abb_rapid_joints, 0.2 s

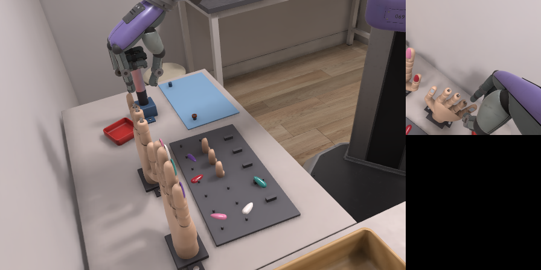R joints 29 97 187 -3 -59 6, 731 -375 1013, 2 1 -100, 82 -57 1, 9, tips 15 28 122, 15 68 123, 7 36 87, -9 31 79, -18 32 70. Torso joints 630. Base. Camera 1126 35 1312, -64 -47 -61, -52 85 -11
MoveAbsJ [29.4,97.1,186.7,-2.8,-59.3,5.9], vmax, fine, tool0;
g_MoveTo 9.4;
Set_thumb [14.7,27.6,121.8];
Set_index [15.0,67.6,122.9];
Set_middle [6.7,36.4,86.6];
Set_ring [-8.7,31.0,78.7];
Set_little [-17.8,32.1,69.9];
Set_torso [630.0];
Set_base [0.0,0.0,0.0];

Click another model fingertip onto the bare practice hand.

MoveAbsJ [26.9,95.0,161.2,-5.8,-57.7,10.2], vmax, fine, tool0;
g_MoveTo 9.6;
Set_thumb [14.8,27.4,121.8];
Set_index [14.7,67.5,123.0];
Set_middle [6.7,36.5,86.8];
Set_ring [-8.7,30.9,78.2];
Set_little [-17.6,32.2,70.5];
Set_base [0.2,0.1,0.0];
